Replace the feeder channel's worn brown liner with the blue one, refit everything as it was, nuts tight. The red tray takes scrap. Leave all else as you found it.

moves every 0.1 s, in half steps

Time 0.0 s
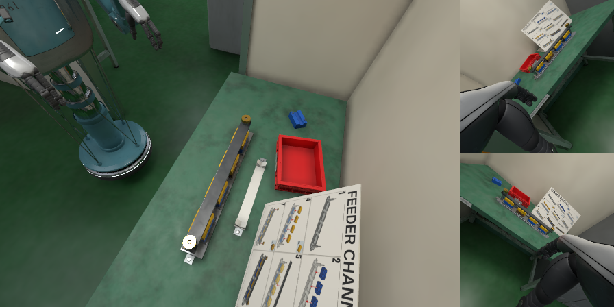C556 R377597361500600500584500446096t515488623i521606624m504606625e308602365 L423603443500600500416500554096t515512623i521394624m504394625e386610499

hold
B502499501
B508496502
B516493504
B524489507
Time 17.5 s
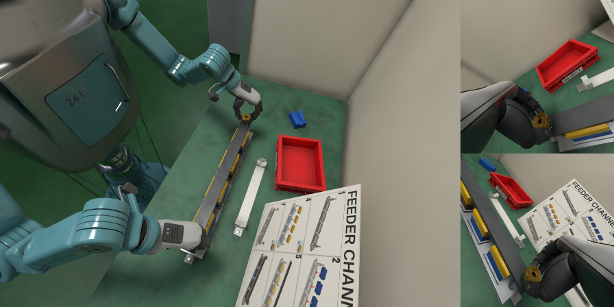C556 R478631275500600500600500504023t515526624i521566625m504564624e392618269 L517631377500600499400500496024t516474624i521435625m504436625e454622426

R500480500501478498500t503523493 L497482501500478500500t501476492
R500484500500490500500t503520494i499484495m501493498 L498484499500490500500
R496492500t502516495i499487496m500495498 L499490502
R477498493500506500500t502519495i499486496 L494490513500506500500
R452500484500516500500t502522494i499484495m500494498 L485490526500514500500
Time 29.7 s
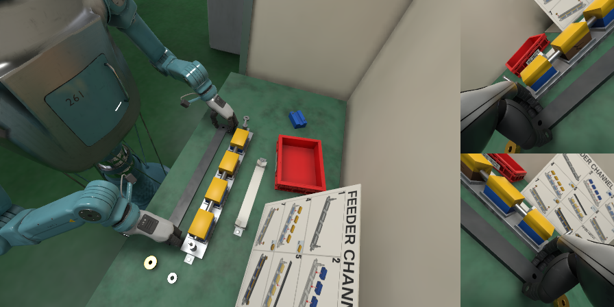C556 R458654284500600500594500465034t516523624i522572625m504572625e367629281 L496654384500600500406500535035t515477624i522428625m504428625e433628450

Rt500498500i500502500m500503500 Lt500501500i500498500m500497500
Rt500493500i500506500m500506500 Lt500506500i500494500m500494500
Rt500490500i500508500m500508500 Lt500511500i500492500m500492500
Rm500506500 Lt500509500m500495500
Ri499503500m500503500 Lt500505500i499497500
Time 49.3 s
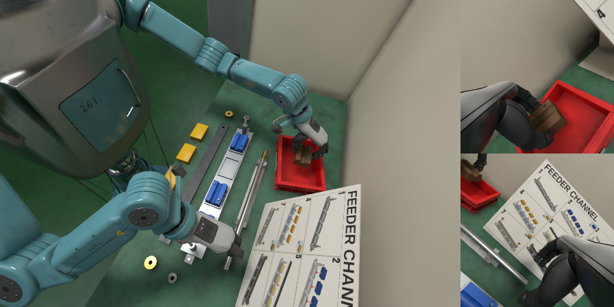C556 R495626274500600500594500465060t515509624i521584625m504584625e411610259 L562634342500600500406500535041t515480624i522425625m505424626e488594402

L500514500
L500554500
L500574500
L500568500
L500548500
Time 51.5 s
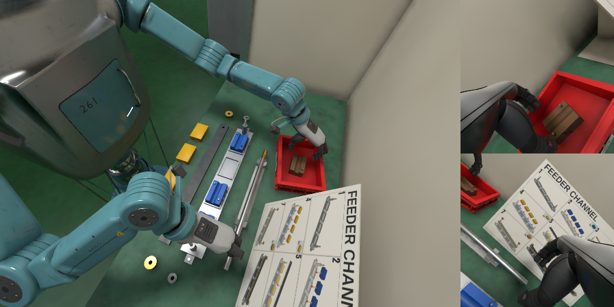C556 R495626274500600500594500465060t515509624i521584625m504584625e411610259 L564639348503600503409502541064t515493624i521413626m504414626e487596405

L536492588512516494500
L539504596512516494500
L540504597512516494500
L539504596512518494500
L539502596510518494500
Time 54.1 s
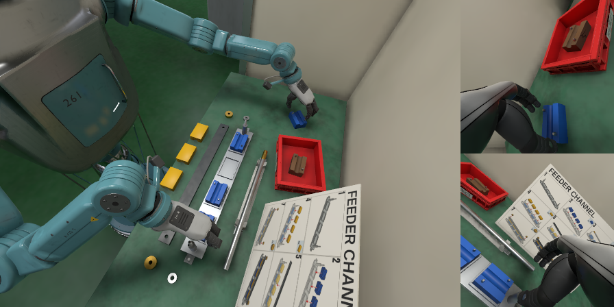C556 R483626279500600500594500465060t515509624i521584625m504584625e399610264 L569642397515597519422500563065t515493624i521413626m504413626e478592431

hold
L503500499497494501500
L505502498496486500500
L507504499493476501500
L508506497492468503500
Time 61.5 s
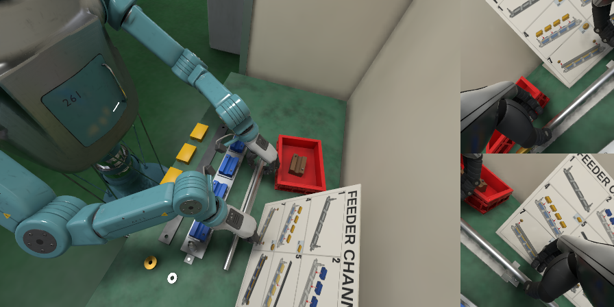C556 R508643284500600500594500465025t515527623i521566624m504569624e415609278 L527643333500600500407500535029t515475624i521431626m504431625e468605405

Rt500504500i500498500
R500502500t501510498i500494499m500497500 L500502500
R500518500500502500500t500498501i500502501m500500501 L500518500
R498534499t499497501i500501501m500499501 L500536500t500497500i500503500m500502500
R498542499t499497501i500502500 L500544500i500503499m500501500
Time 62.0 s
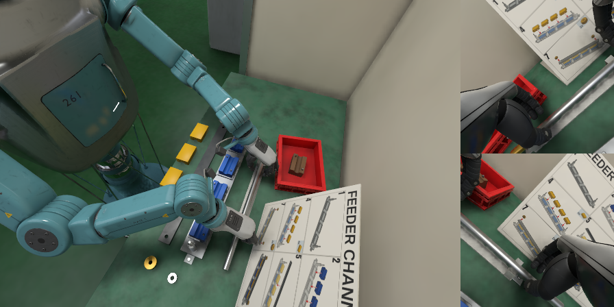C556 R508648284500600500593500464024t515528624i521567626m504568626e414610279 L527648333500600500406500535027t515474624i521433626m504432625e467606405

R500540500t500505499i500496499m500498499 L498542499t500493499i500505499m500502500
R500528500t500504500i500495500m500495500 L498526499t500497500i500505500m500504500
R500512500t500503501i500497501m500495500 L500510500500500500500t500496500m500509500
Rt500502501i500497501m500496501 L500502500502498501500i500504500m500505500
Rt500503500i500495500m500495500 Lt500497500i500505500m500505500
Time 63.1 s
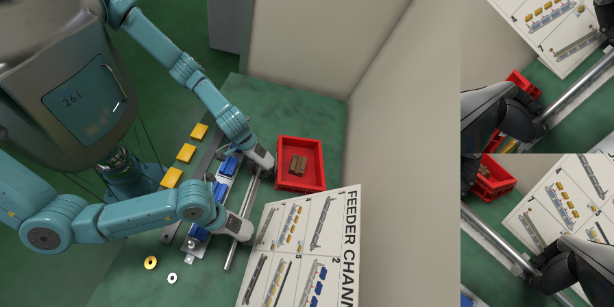C556 R508653284500600500593500464007t515536624i521558625m504559624e414611280 L527653333500600501406500535009t515465624i521442625m504441625e466607404

R496454503t501510497 L496456505t501490497i499508497m500505499
R476444522 L476446522
R451448543 L453448544
R431454562e467522491 L432454563i500507498
R423464568e467524495 L424464570
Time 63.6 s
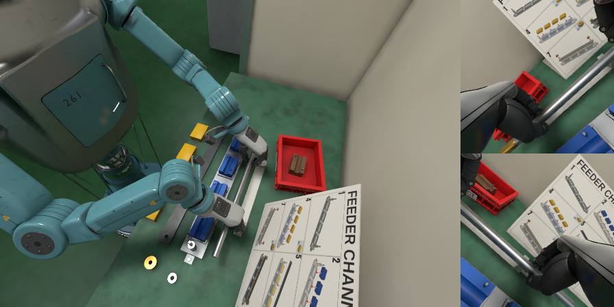C556 R499641292501600500593499464007t516537624i521558625m504559625e410613278 L518641341501600500406500535007t516464624i521443625m504443625e466610414

R431494560e467526504 L431492562
R449520547 L449518547
R472526526 L472526526
R489518510 L489518508
L497508501
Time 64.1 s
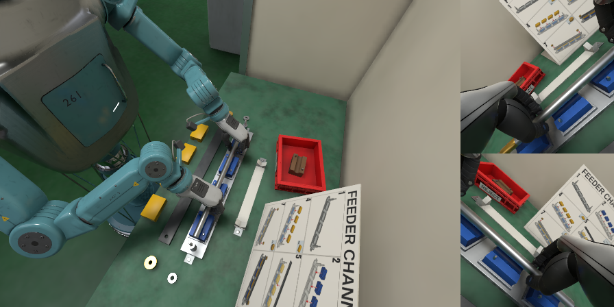C556 R488643302500600500593500464006t516537624i521558625m504559625e403619279 L506643351500600500406500535006t516464624i521444625m504443625e461616426

hold
hold
hold
R500502500 L503500499
R502508501 L503504499
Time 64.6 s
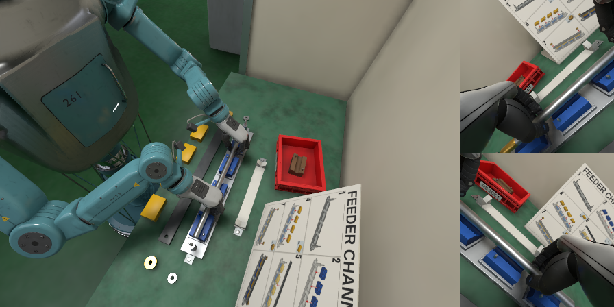C556 R488644302500600500593500464006t516537624i521558625m504559625e403619279 L507644351500600501406500535006t516464624i521444625m504443625e461616426

R500516500 L503512499
R500518500 L500518500e499502506
R500518500 L500518500t500490497i499507498m501504498e499502506
R500516500 L500516500e497502505
hold
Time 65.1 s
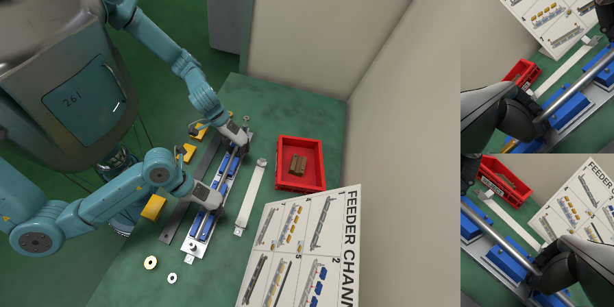C556 R488649302500600500593500464005t516538624i521557625m504558624e402620280 L507649350500600501406500535006t515464624i521444625m504443625e460617426

R500502500
R500500500 L500500500
hold
R500502500t500506498i499495499 L500502500t500493498i500505498m500503499
Rt500502500i500498500m500499500 Lt500498500i500502500m500501500
R500502500t500499500i500501500m500501500 L500502500t500501500i500499500m500499500
R500500500t500498500i500502500m500502500 L500500500t500502500i500498500m500498500
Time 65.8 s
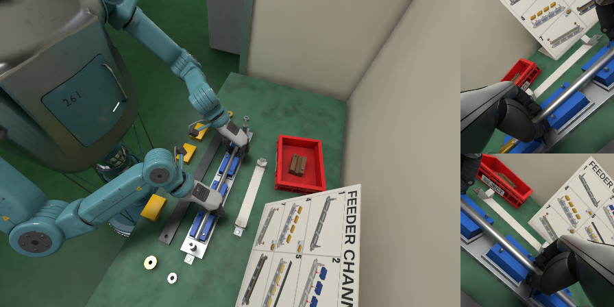C556 R488649302500600500593500464005t516537624i521557625m504558624e401620280 L507649350500600501406500535007t515465624i521444625m504443625e460617426

R500498500t500498500i500503500m500503500 Lt500502500i500497500m500497500
Rt500497500i500503500m500503500 L500498500t500502500i500497500m500496500
R500496500t500493500i500506500m500506500 L500496500t500506500i500493500m500493500
R500488500t500491500i500508500m500508501 L500488500t500509500i500490500m500491500
R500478500t500492500i500508500 L499480502t500507500
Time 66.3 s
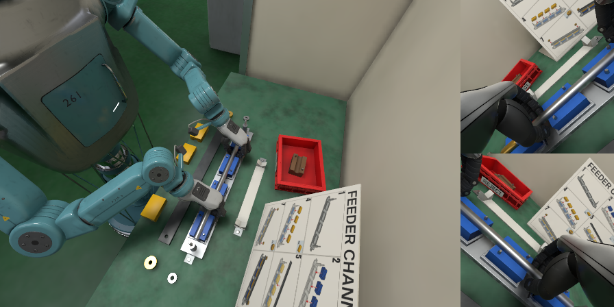C556 R488647302500600500593500464021t515529624i521565625m504566625e402620280 L507647350500600501406500535023t515472624i521435625m504434625e460617426

R500466500m500504501 L499468502m500495500
R494458499t500497501 L496460500
R466466502t500493500i500507500m500507500 L471462501t500506500i500494500m500494500
R435482502500498500500t500488500i500512500m500512500 L443472504499500502500t500512501i500488500m500489501
R412496503t500484500i500516500m500516500 L418492505t500516501i500484500m500484501
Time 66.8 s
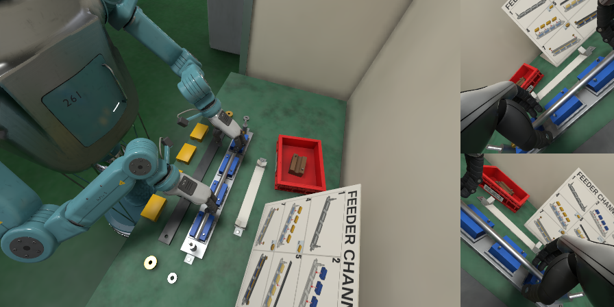C556 R479640302501600500594499465044t515518624i521577625m504577625e399620277 L499639351500600500406500535044t515482625i521424626m504424625e461616426

R403506503t500486500i500513500m500513500e427516472 L406510506500500500500t500514500i500486500m500486500
R399512503e423512472 L402518506
R399512503 L402518506i500497500
R401510504 L403518505
R408512503 L409518505e466520506
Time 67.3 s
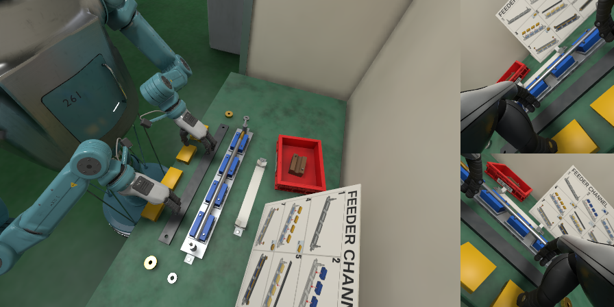C556 R453642303501600500594499465065t515507624i521587625m504587625e378623270 L473643352500600500406500535066t515493624i521413626m504412625e450624428

R434516504 L429514504e476514504
R463518502499498502500 L454508503499502502500
R486514502 L479504501
L493502501
hold
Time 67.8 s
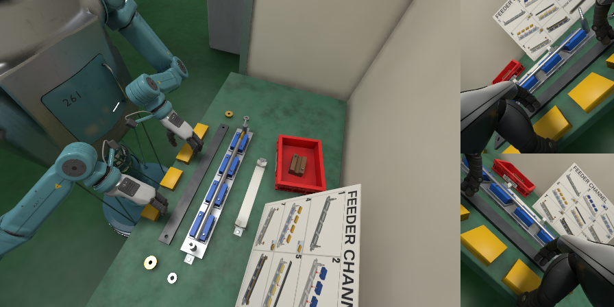C556 R446645303500600500594500466065t515507624i521587625m504587625e369622268 L464645353500600499406500535066t515493624i521413626m504412625e446626429

hold
R500514500 L503516499501500498500
R500530500502502501500t500504500i500496500m500497500 L503532499t500496500i500502500m500503500
R497538501t500506500i500494500m500495500 L500540500503498499500t500494500i500504500m500505500
R500534500t500508500i500492500m500493500 L500536500t500492500i500507500m500507500
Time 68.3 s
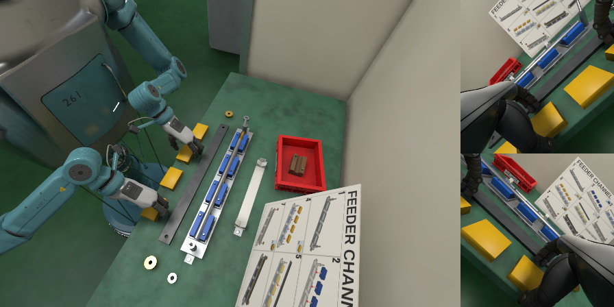C556 R445651303500600500594500465057t515511624i521582625m504583625e366623269 L464651353500600501406500535059t515489624i521416626m504416625e445627430

R500522500t500512500i500489500m500489500 L500522500500500500500t500489500i500511500m500511500
R500510500t500512500i500488500m500488500 L500510500t500489500i500512500m500512500
Rt500501500i500499500m500499500 L500502500t500499500i500501500m499500500
Rt500505499i500497499m500501499 Lt501494499i500503499m500500499
Rt501514498i499493499m500499499 Lt501486497i500507498m500502498
Rt501518497i499489499m500495499 Lt501482497i500512498m500506499
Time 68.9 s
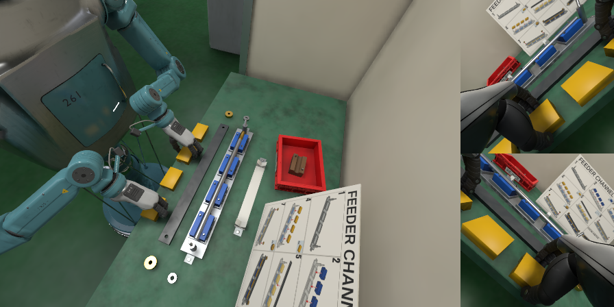C556 R446653303500600500594500465043t515518624i521575625m504577625e365623269 L464653353500600500406500535042t515481624i521424625m504423625e444627431

R500498500i499489498 L500498500
R500488500t502519496i500486497m500492498 L500488500t501482496i500514498m500508499
R505476498i500485497 L505476498
R532466489 L530466488t502481496
R562460476 L562460476
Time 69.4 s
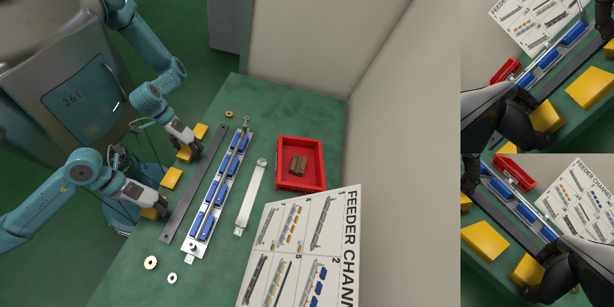C556 R448649302500600500594500465041t515519624i521574625m504575625e369623269 L467649352500600500406500535041t515480624i521425625m504424625e446626429

R587460466e580488494 L587462466e551472462
R596464461e585482494 L598464462e554466461
R600466461e583480498 L600466461e550464460
R600468461e581478503 L599468461
R591478463499502497500e568478506 L590478465
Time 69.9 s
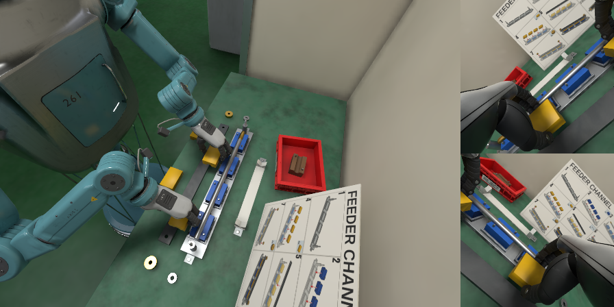C556 R473640293499600501594501465041t515519624i521574625m504575625e390619269 L492640342500600501406500535041t515481624i521425625m504424625e459618419

R574490471e551480504 L575490472498502499500
R544500483e527490504 L544500483
R514508493 L514508493
R500508500 L500510500
R497504501
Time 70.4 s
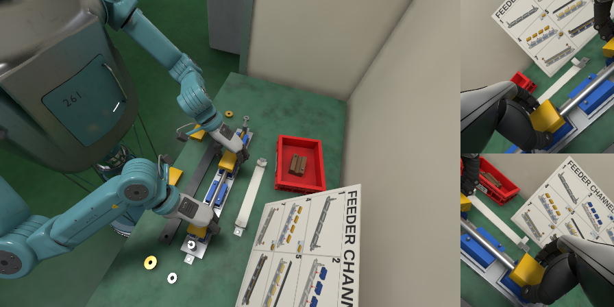C556 R483640289500600500594500465041t515519624i521574625m504575625e397616270 L502640338500600500407500536041t515481624i521425625m504424625e462615415

hold
hold
R501502498 L499500502501498498500
R501506498502502501500 L501504503
R501510498 L500510500
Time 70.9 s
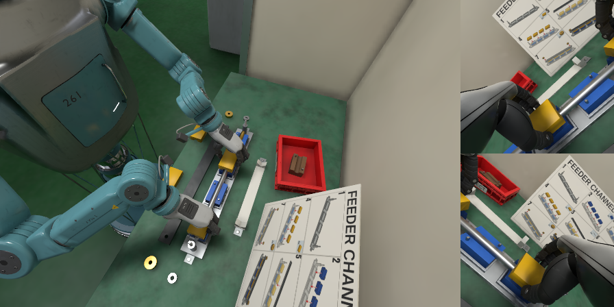C556 R483640289500600501593500464041t515519624i521574625m504575625e397617270 L502640339501600500406501535041t515481624i521425625m504424625e462615415

R502514501 L500514500
R500516500 L500514500
R500514500 L500512500
R500508500
L500502500
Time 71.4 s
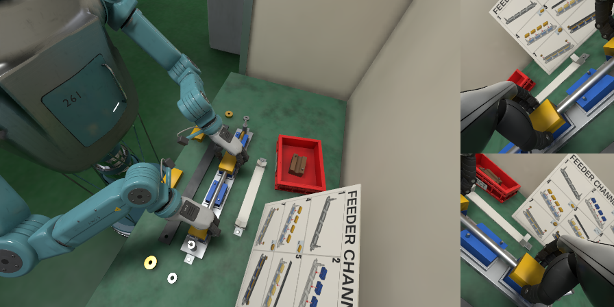C556 R484643289500600501593500464041t515519624i521574625m504575625e396617271 L502643339501600500406501535041t515481624i521425625m504424625e461616416

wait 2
Rt500510498i500493499m500497499 Lt501490498i499507499m500504499
R500500500t500499500i500499500m500499500 L500500500t500501500i500501500m500501500
Ri500501500m500501500 Li500499500m500499500
R499498502t500499500i500502500m500502500 L500496500t500501500i500498500m500498500
R499492502t500499500i500502500m500503500 L500490500t500501500i500498500m500497500
R498482504t500498500i500503500m500503500 L499480502t500502500i500497500m500497500
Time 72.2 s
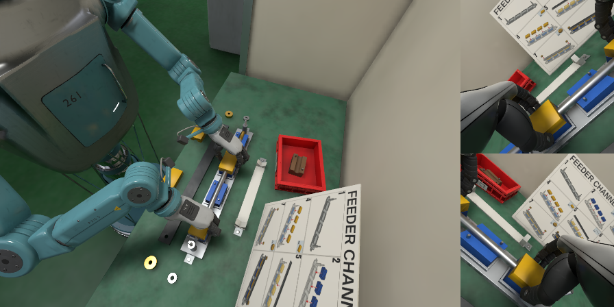C556 R483642289500600501593500464046t515516624i521577625m504578625e396617271 L502642339501600500406501535046t515483624i521422626m504422625e461615415

R490462513t500492500i500508500m500508500 L490462515t500509500i500492500m500492500
R477450529t500490500i500510500m500509500 L478450532t500511500i500491500m500491500
R463466555i500508500 L461468554
R450494573499500502500t500496500i500504500 L448496573t500504500m500497500
R442512581 L442514581501500503500
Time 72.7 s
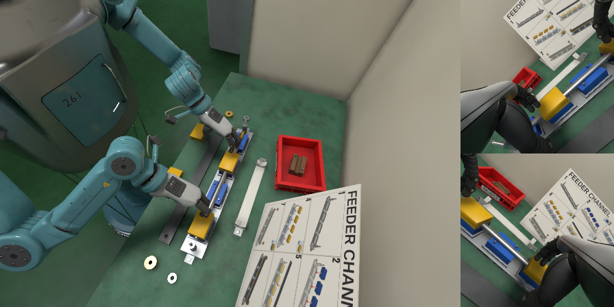C556 R474635302500600501593500464066t515506624i521587625m504587625e397619273 L493635351501600500406501535066t515494624i521413626m504413625e460617424

R441516583 L441518583e471516584
R441518583500498500500 L441518583
R443518583 L441518583
R444518580e489522537 L442520581
R450520573e490518535 L445522574
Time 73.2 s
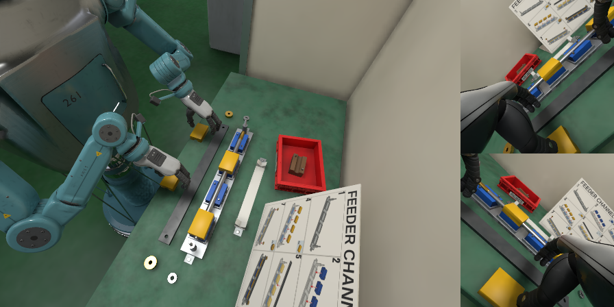C556 R459640323500600500594500465066t515506624i521587625m504587625e392626283 L477640373501600500406501535066t515494624i521413626m504413625e450620447

R465528550 L463528549
R482530525 L483530523
R495520506 L495522506
L499508502500502500500
R500502500
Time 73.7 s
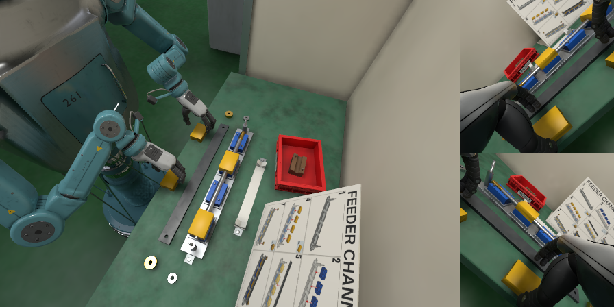C556 R455645328500600501594500465066t515506624i521587625m504587625e389628286 L473645378500600500407500536066t515494624i521413626m504413625e444619456

hold
R500504500 L502502501
R500516500 L503516499
R500530500497500501500t500503500i500497500m500497500 L502532501t500497500i500502500m500503500
R498538499t500506500i500495500m500495500 L500538500t500494500i500504500m500505500
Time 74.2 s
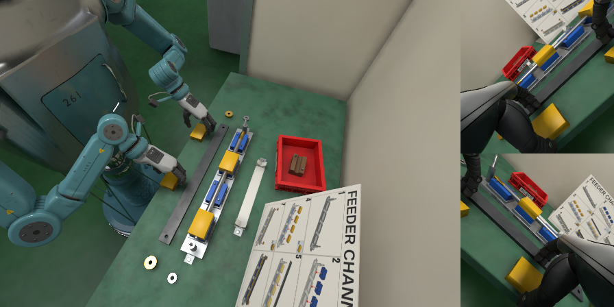C556 R455649328499600499594500465063t515507624i521586625m504586625e388629286 L474649378500600500407500536064t515493624i521414626m504414625e443619457

R500536500t500508500i500492500m500493500 L500536500t500492500i500507500m500507500
R500524500t500512500i500489500m500489500 L500522500t500488500i500511500m500511500
R500510500t500511500i500488500m500488500 L502510501t500489500i500512500m500512500
Rt500506500i500497500m500494500 L500502500t500498500i500504500m500504500
Ri500498499m500501500 Lt501496499i500503499
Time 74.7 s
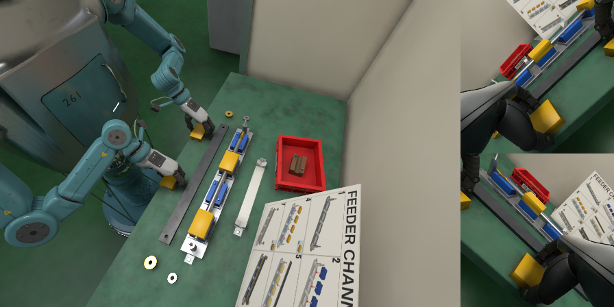C556 R455653328500600499594500465043t515517625i521575626m504575625e385629286 L474653378500600500407500536044t515484625i521425626m504425626e441620458

Rt501512498i499494499m501499499 Lt501487498i499506499m500502499
Rt501519496i499488498m501496499 Lt502480496i499511498m500505498
Rm500495499 L500498500t501482497
R500490500t501519496i500485497m500492498 L500488500t501481496i500514497m500508498
R505476498m500491498 L505476498
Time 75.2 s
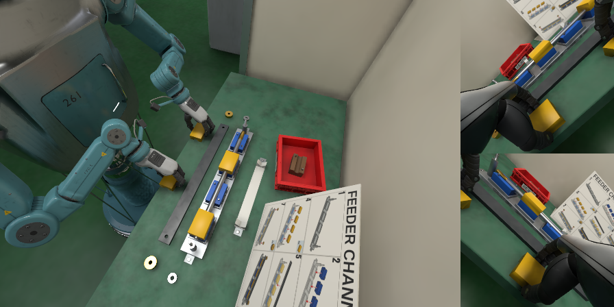C556 R455652328499600499594500465041t515519624i521575625m504575625e385629286 L474652378500600500407500536041t515481624i521425625m504425625e441620458

R532464489t502519496 L533466487
R562460476e554480494 L562460476e548490463
R585462465e565474493 L586462468e559486455
R598464462e567470494 L598466462e558484448
R600464461e565466498 L600466461499498502500e555482444
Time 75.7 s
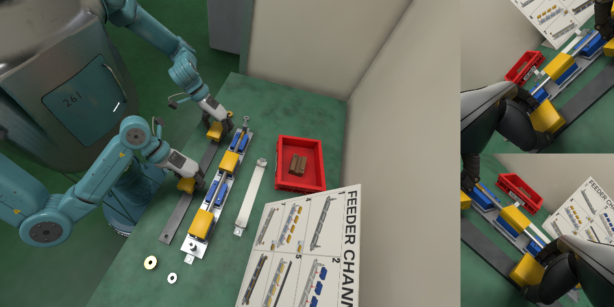C556 R474642321499600499594501465041t515519624i521574625m504575625e399624285 L493642370500600500407500536041t515481624i521425625m504425625e453617449

R599466461e563462499 L600468461e551478444
R588478464e553466501 L591478466e543478452
R574490471e541472502 L574490471
R544502483 L543502485
R516508494 L514510493
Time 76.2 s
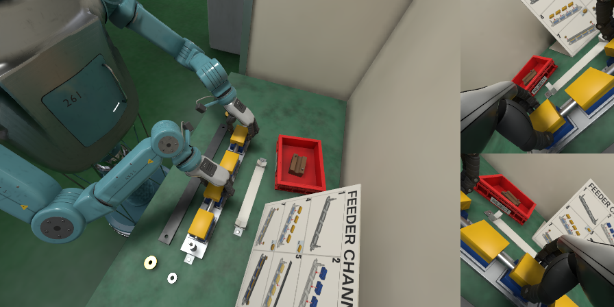C556 R493639314499600500594501465041t515519624i521574625m504575625e412616286 L512639364499600500406499535041t515481624i521425625m504425625e463612437

R500508500 L500508500
hold
hold
hold
R502502501 L500502500499502497500
R503506499 L500504500
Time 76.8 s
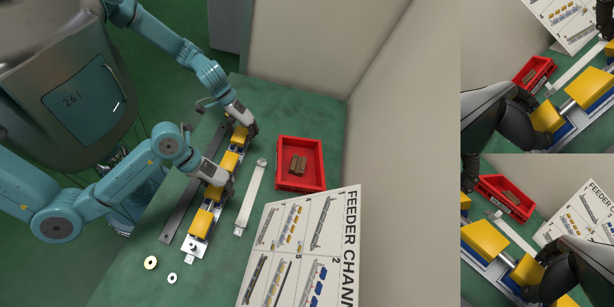C556 R492640314499600499594500465041t515519624i521574625m504575625e411616286 L512640364500600500406500535041t515481624i521425625m504425625e462613438

R502510501 L500510500501502498500
R500514500 L500514500
R500514500501498498500 L500514500
R500512500 L500512500
R500508500500500500500 L500508500
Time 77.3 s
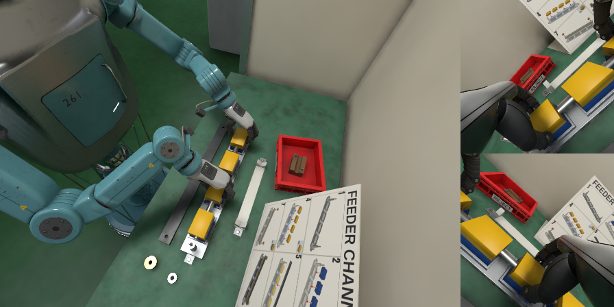C556 R493643314500600500594500465041t515519624i521574625m504575625e410617286 L512643364501600500407501536041t515481624i521425625m504425625e461614438

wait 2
Rt501510498i500493499m500496499 Lt500490498i500507499m500504499
R500500500t500501500i500500501m500499500 L500502500t500499500i500500501m500501500
Rt500499500i500501500m500501500 L500500500t500501500i500499500m500499500
R500496500t500499500i500502500m500502500 L500496500t500501500i500498500m500498500
R500476500t500498500m500502500 L500476500t500502500i500498499m500498500
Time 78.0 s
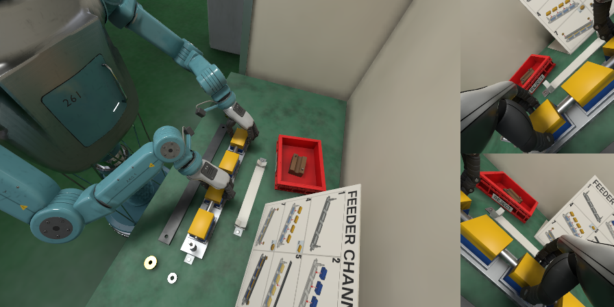C556 R493643314500600500594500465045t515517624i522577626m504577625e410617286 L512643364501600500407500536045t515483624i521423625m504423625e461614438

R495456496t500501500i500500499m500500499 L499456502t500499500i500500499m500500499
R475458479t500495500i500504500m500504500 L489452515t500504500i500496500m500497500
R451474459t500496500 L478460527
R434486444 L467474542m500497501
R426494436t500499500 L461490554
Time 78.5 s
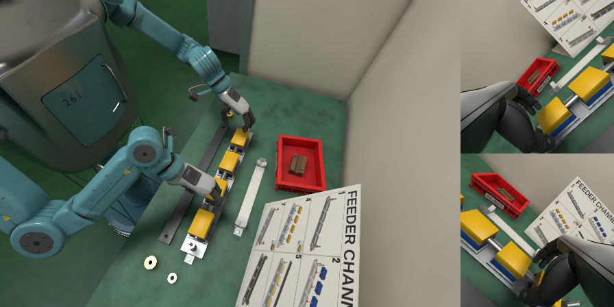C556 R482635304500600500594499465053t515513625i522580626m504581625e405618279 L506633370501600500407501536053t515487624i521419625m503420625e462612442

R425498435e427504439 L456502559
R425500435e422498441 L456512559
R426506436e415494446 L463528551502498501500
R429516440e410492453 L472546540
R442540450 L483556525
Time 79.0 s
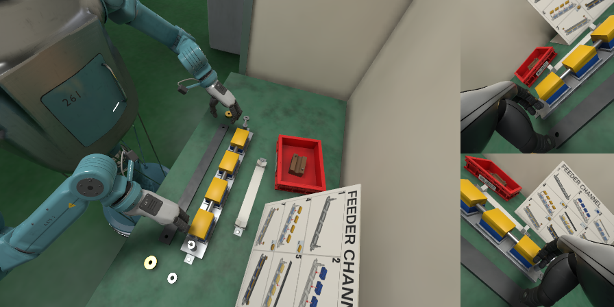C556 R463637288500600500594499465053t515512625i522581626m504581625e383617264 L497640383501600500407501536053t515487624i521419625m503420626e453612458

R458562462502502501500 L492556512499500502500
R477560478 L498544504
R491544491500500500500 L500528500
R498522499
L500504500
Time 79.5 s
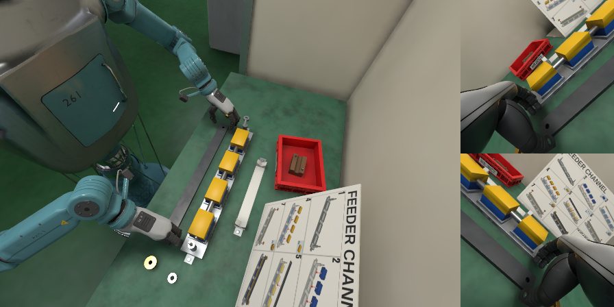C556 R458648284500600500594500465053t515512625i522581626m504581625e371618262 L496648384500600500407500536053t515487624i521419625m503420626e448614461

L500502500
hold
R500502500 L500502500
R500512500 L500512500
R500522500t500503500i499497500m500497500 L498522499500498500500t500496500i500503500m501503500
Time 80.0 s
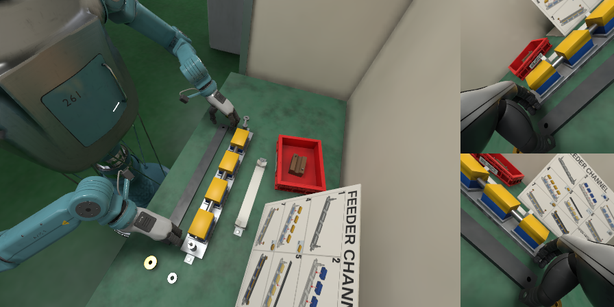C556 R458650284500600500594500465053t515512625i522581626m504581625e370618262 L496650384500600500406500535053t515487624i521419625m504420626e448614461

R500526500i499498500m500499500 L498526499i500502500m501501500
R500524500t501510499i500494499m500497500 L500524500t501489499i500506499m500503499
R500516500t500504500i500496500m500496500 L502518501t500496500i500504500m500505500
R501508498t500508500i500491500m500491500 Lt500493500i500508500m500510500
Rt499509500i500489500m500488500 Lt500492500i500511500m500512500
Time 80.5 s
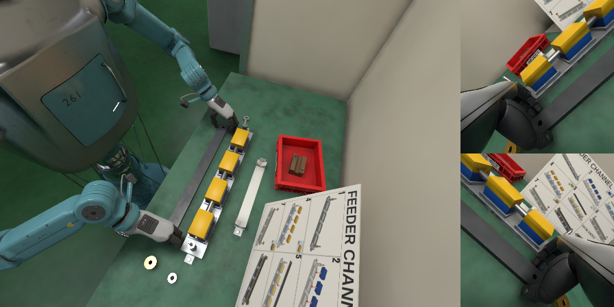C556 R459654284500600500594500465037t516521624i521572625m504573625e369619263 L496654384500600500406500535036t515479624i521427625m504428625e446615460

Rt500504500i500497500m500499500 Lt500494499i500504499m500501499
R500502500t501513497i500493498m500498499 Lt501484496i499508498m500502498
Rt502523493i499487496m500496497 Lt502475492i499512496m500505497
R500502500500498500500t502525492i499485495m500493497 L500502500500498500500t502476493i499514497m500507498
Rt502525493i499482495m500491498 Lt502477493i500516496m500509498
Rt502524493
R500498500 L500500500
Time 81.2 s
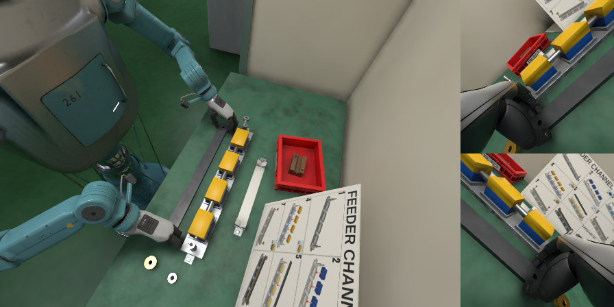C556 R459654284500600500594500466030t516525624i521570625m504570625e369619263 L496654384500600500406500534031t515475624i522430625m504429625e446616460

R500490500 L500490500t502476493i499515496e510494502
R500474500 L500476500e514490502
R503446499 L503448499
R506426496 L506426496
R520416492 L522414491
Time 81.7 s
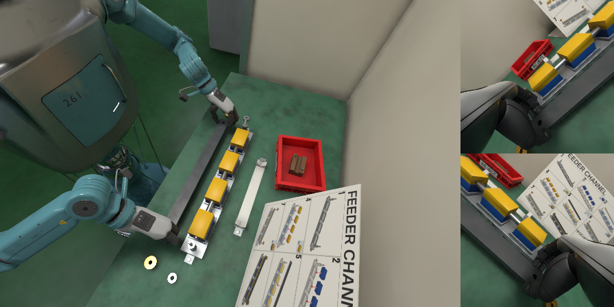C556 R459644284500600500594500466030t516525624i520570625m504570625e372617261 L497645384500600500406500534031t515475624i521430625m504429625e450613460

R538416485 L539416483
R560430477 L560428477
R573446473 L571446472
R570466474 L570466474
R560482477 L560482477
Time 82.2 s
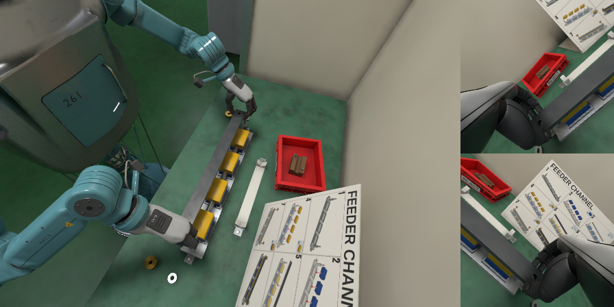C556 R474628278500600500594501466030t516525624i520570625m504570625e390612261 L512628378500600500406500534031t515475624i521430625m504429625e463608449

R533498487 L535496488
R511506496 L512506494
R500506500
hold
L500500500
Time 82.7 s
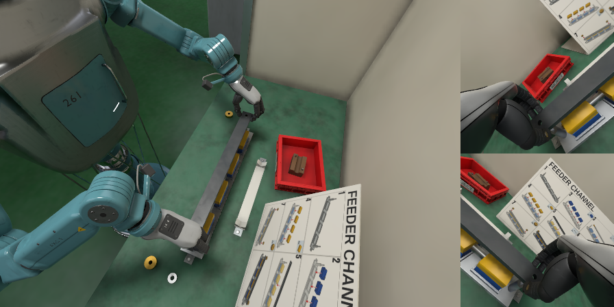C556 R478629276500600500594500466030t515525624i520570625m504570625e393611262 L516629376500600500406500534031t515475624i521430625m504429625e464608446

hold
hold
R499500502 L499500502
R500504500 L500504500
R500508500 L500508500
R500510500 L500510500
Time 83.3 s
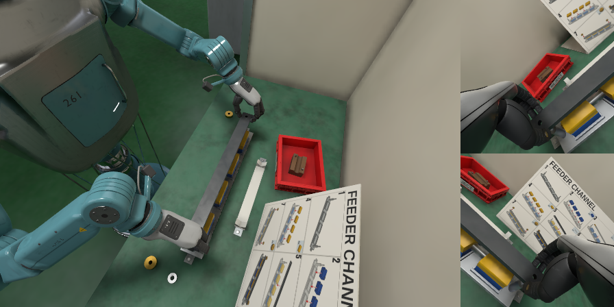C556 R479630276500600500594500466030t515525624i520570625m504570625e393612262 L516630376500600500406500534031t515475624i521430625m504429625e464608446

R499510502 L500510500
R499510502 L500510500
R500510500 L500510500
R500510500t501524492i500483495m501492497 L500510500
R500510500 L500510500
